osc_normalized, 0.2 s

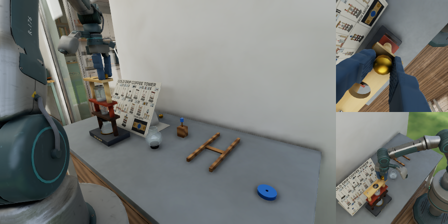R 482 340 332, 0 0 -100, -98 -20 0, 29. Base. Camera -23 -320 423, 79 51 -34, 52 -85 -7

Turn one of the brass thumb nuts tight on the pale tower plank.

[0.003, 0.033, 0.000, 0.010, 0.005, -0.600, 0.55, 0.000, 0.000, 0.000]
